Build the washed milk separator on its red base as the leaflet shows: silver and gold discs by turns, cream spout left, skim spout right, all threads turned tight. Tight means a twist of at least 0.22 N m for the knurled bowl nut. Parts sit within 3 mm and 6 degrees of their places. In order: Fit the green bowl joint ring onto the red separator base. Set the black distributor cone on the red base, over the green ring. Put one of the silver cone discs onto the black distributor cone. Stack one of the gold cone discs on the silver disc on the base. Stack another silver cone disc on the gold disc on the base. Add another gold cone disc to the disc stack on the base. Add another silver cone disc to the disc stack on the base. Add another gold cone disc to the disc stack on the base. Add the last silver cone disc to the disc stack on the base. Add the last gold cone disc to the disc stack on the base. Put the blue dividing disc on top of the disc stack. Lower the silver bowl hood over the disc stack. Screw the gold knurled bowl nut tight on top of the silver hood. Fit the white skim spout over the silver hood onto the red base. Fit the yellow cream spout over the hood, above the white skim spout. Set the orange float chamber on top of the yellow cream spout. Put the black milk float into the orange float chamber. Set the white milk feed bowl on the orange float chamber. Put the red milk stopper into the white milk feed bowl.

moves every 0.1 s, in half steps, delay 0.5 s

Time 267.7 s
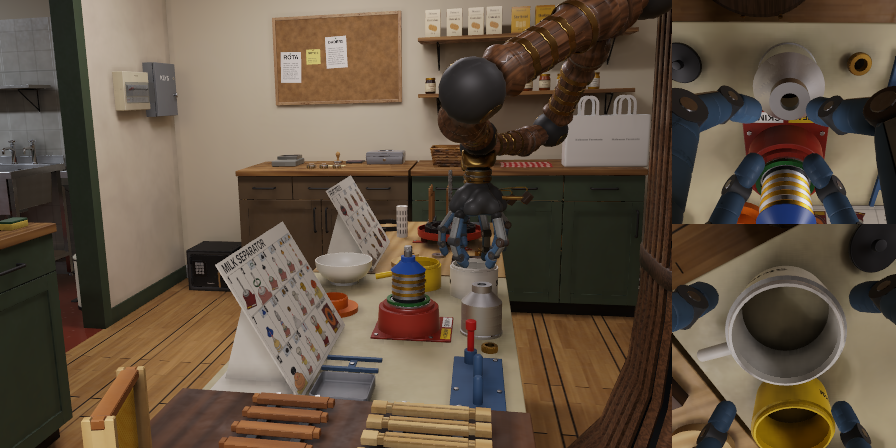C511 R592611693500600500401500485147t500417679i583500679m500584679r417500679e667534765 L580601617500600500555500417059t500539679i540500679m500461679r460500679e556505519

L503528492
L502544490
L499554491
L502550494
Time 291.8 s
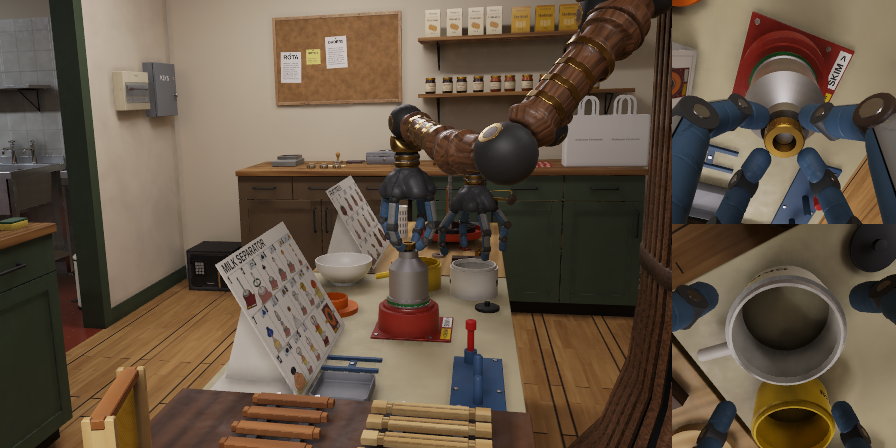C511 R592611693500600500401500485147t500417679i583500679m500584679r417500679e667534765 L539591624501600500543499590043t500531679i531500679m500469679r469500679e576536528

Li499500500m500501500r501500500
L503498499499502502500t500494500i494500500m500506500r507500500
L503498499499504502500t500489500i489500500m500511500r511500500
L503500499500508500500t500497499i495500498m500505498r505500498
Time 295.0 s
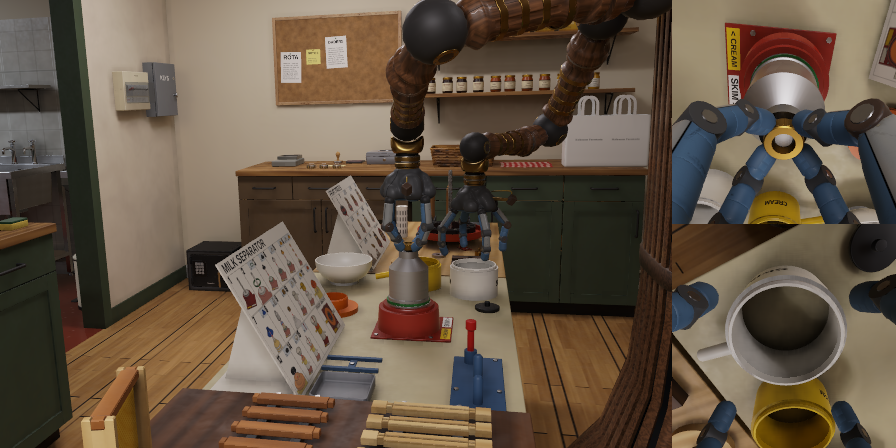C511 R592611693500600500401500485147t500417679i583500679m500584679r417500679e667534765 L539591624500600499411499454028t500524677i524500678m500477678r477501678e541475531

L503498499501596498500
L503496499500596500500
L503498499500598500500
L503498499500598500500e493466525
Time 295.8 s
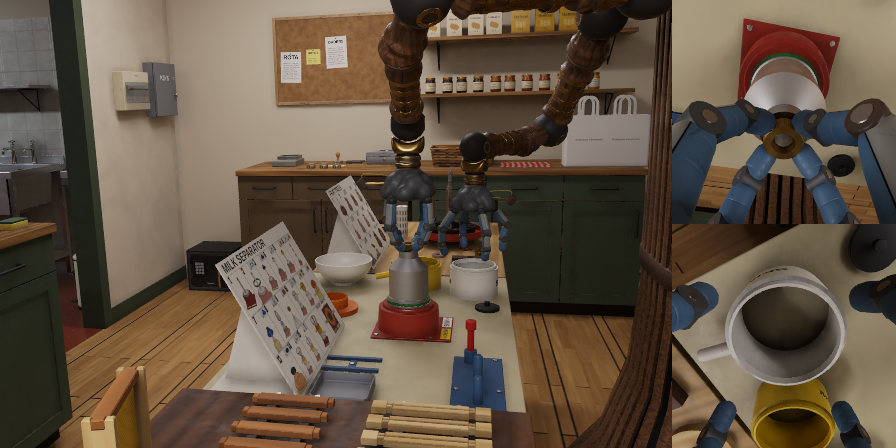C511 R592611693500600500401500485147t500417679i583500679m500584679r417500679e667534765 L539591624500600500446500584028t500524677i524500678m500476678r477501678e538461539

L503498499500498500500t500486493i478502488m501522488r521498489
L503498499500494500500t500495497i491501496m500509496r508499496
L503498499500490500500t500501500i501500500m500499500r499500500
L503498499500480500500t500501500
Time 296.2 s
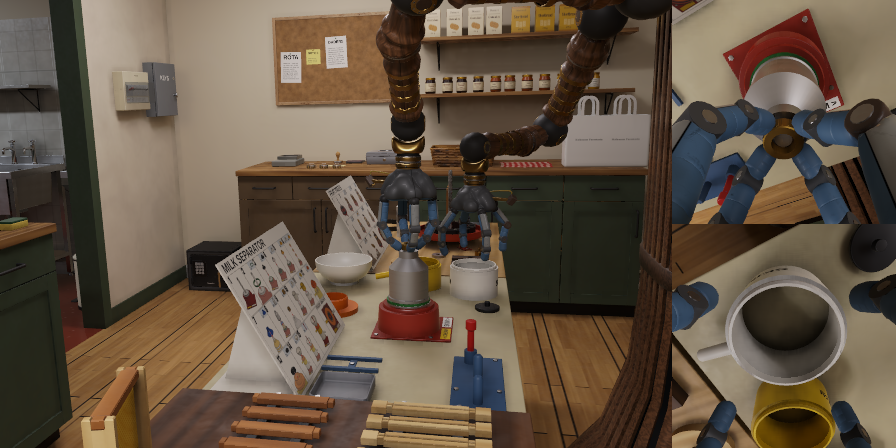C511 R592611693500600500401500485147t500417679i583500679m500584679r417500679e667534765 L539591624500600500489500599028t500524677i524500678m500476678r477501678e537457542

L501498498500448500500t500501500i501499500m499498500r498501500
L501498498499418502500t500502499i501499499m499498499
L503498499499406502500t500503499i503499499m499497499r497501499e504528482
L503500499499404502500
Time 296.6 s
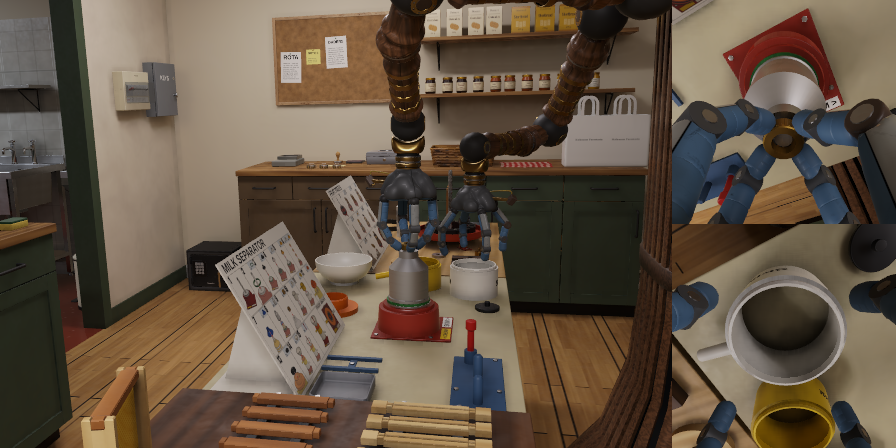C511 R592611693500600500401500485147t500417679i583500679m500584679r417500679e668534765 L539591624500600500486500599029t500524678i525501678m501476678r476500678e537457542

L501500498499402502500t500501500r497500500e505530485
L503498499502402501500t500501501i502500501m500498501r497499501
L503498499501404503500t500502501m500498501r497499501
L503500499499404502500t500502501e507534486
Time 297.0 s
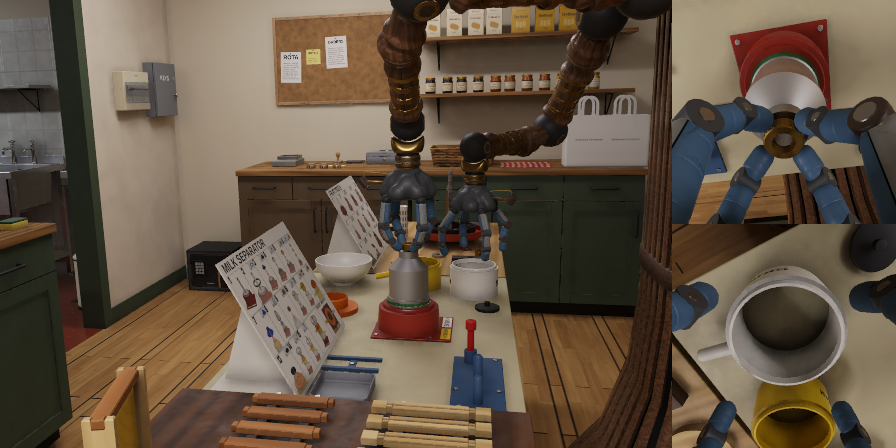C511 R592611693500600500401500485147t500417679i583500679m500584679r417500679e668534765 L539591624500600499451501587034t500527678i527500679m500473678r474501678e537461540

L501500498500404500500
L501498498500404500500i501500500
L503500499499402502500e511540487
L503500499499400502500
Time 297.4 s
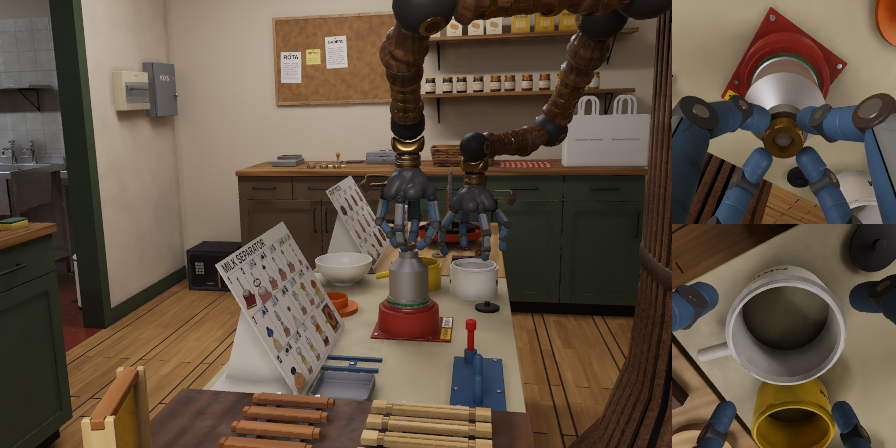C511 R592611693500600500401500485147t500417679i583500679m500584679r417500679e668534765 L539591624500600499402500522039t500529678i530500678m500470678r471501678e540470534

L503498499500400500500e514540486
L503498499500400500500
L501498498499400502500
L503500499499398502500e519548490
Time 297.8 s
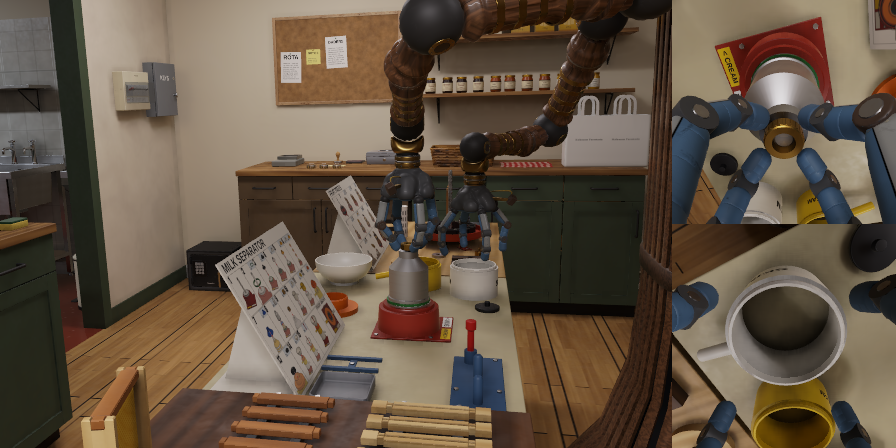C511 R592611693500600500401500485147t500417679i583500679m500584679r417500679e667534765 L539591624500600499413499451042t500530678i531500679m500469678r469500678e542478530

L502500501499398502500
L503500499499400502500e521548490
L503500499499400502500
L503498499502398501500e526552492
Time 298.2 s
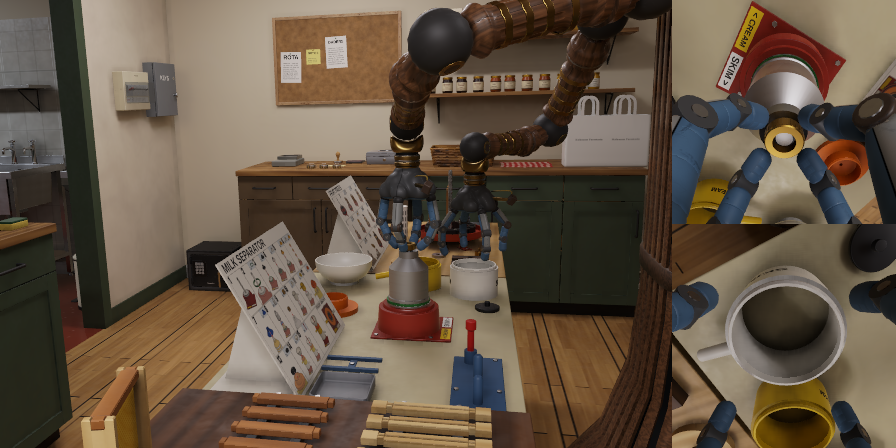C511 R592611693500600500401500485147t500417679i583500679m500584679r417500679e667534765 L539591624501600499472499404042t500530678i531500679m500469678r469500678e546488526

L503498499502398501500
L503498499499400502500
L503500499499400502500e529554502
L503500499499398502500
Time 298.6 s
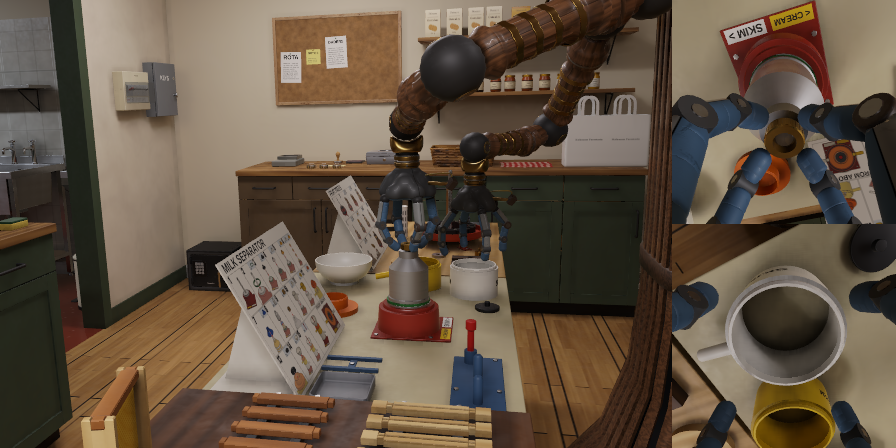C511 R592611693500600500401500485147t500417679i583500679m500584679r417500679e667534765 L539591624501600499547498412042t500531678i531500679m500469678r469500678e551498524

L501500498499396502500e536558507
L501500498499394502500
L503498499499394502500e540562512
L504498499499394502500
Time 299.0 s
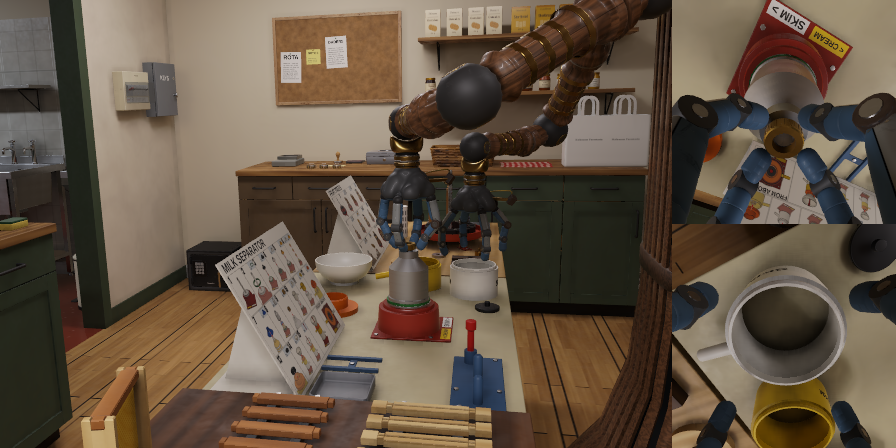C511 R592611693500600500401500485147t500417679i583500679m500584679r417500679e667534765 L539591624501600500595499470042t500531678i531500679m500469678r469500678e558511522

L503500499499394502500e546560521
L502500501499394502500
L502500501499394502500e548560532
L503500499499414502500
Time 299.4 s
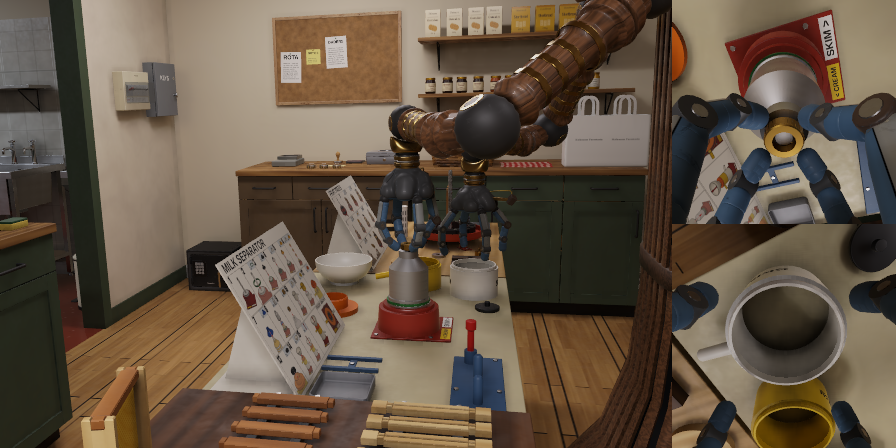C511 R592611693500600500401500485147t500417679i583500679m500584679r417500679e667534765 L539591624501600500592499539042t500531678i531500679m500469678r469500678e564521523

L503498499499456502500
hold
L501500498
hold
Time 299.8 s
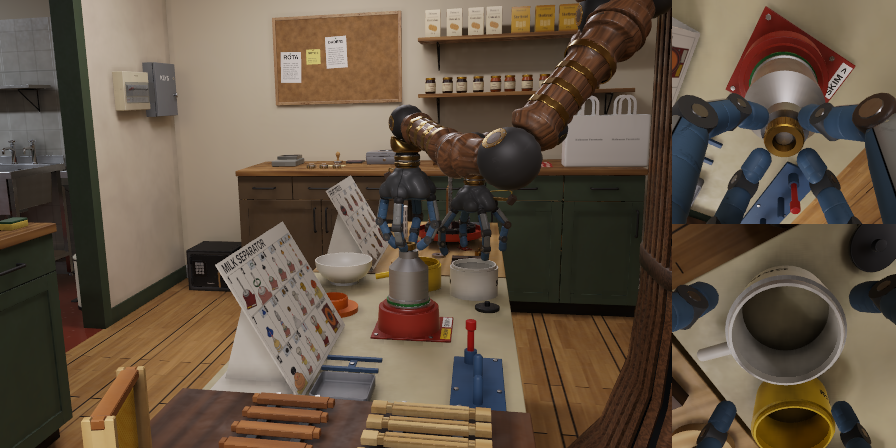C511 R592611693500600500401500485147t500417679i583500679m500584679r417500679e667534765 L539591624501600500535500594042t500531678i531500679m500469678r469500678e575535528

hold
L503498499500502500500t500499500i498500500m500501500r501500500
L503498499500506500500t500493500i493500500m500507500r507500500
L503498499500510500500t500492500i491500500m500508500r508500500
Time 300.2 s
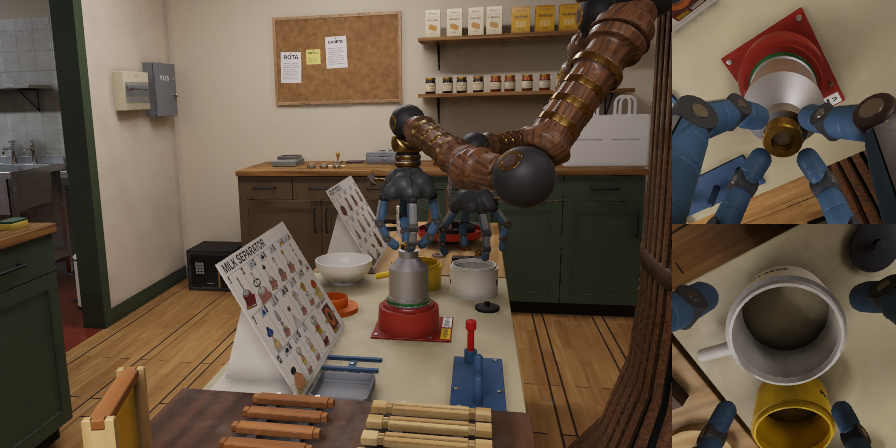C511 R592611693500600500401500485147t500417679i583500679m500584679r417500679e667534765 L539591625500600500495500600042t500531678i531500679m500469678r469500678e581542531

L503500499500518500500t500496498i493500497m500507497r507500497e485484495
L503500499500552500500t500490494i483500491m500517491r516500491
L501500498500588500500t500483490i474501484m500527484r525500485e452446474
L501496498500604500500i474501484m500527484r525499485
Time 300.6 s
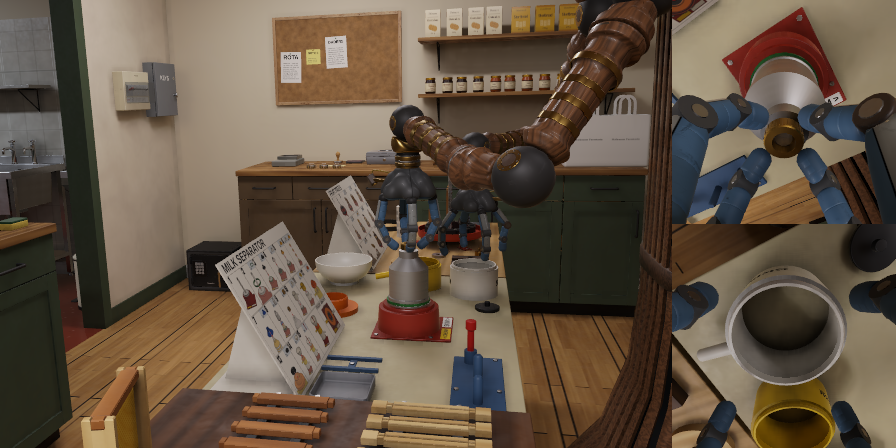C511 R592611693500600500401500485147t500417679i583500679m500584679r417500679e667534765 L539591624500600500497500600041t500530678i530500679m500470679r470500678e581541531

L503496499501606498500i475500485e446434478
L503496499501608498500m501525485
L503496499501608498500t500484491e452432487
L503496499501606498500r524500486
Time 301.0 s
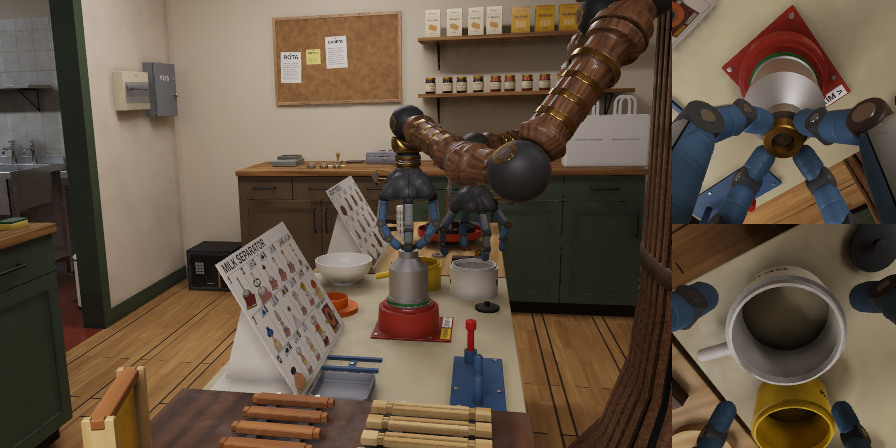C511 R592611693500600500401500485147t500417679i583500679m500584679r417500679e667534765 L539591624500600500526501597030t500524677i525499678m500475678r476500677e575534528

L503496499501606498500e458436498
L503496499501604498500
L503496499501602498500e464440504
L503496499501602498500
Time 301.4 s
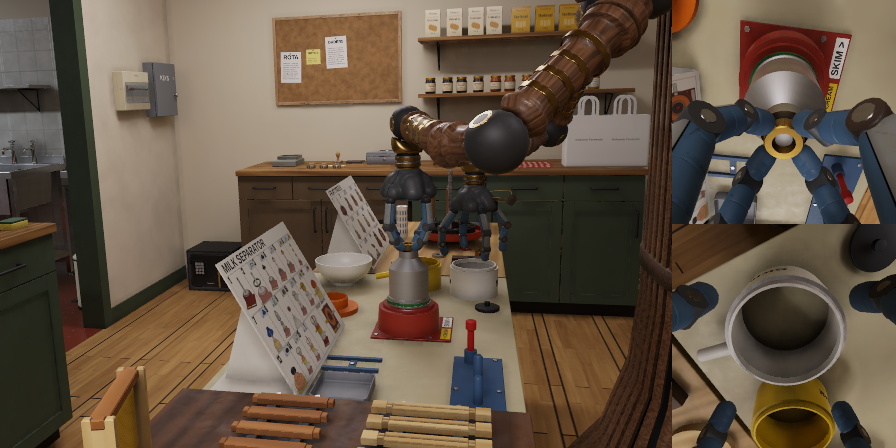C511 R592611693500600500401500485147t500417679i583500679m500584679r417500679e667534765 L539591624500600499583501556028t500524677i524500677m500476677r476500677e566524524

L503496499501602498500
L503496499501600498500e468442512
L503496499498600499500
L503496499498602499500
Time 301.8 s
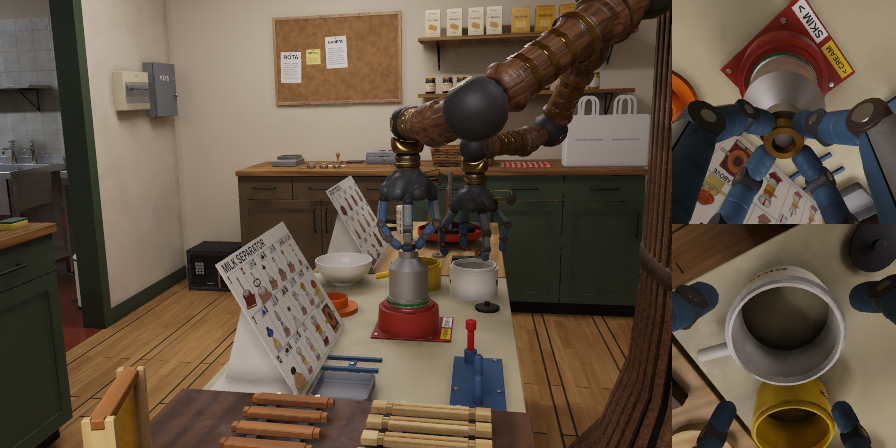C511 R592611693500600500401500485147t500417679i583500679m500584679r417500679e667534765 L539591624500600499595500469028t500524677i524500677m500476677r476500677e555507523

L503496499501602498500
L503496499501602498500e479452518
L503496499500602500500
L503496499500602500500e480450520
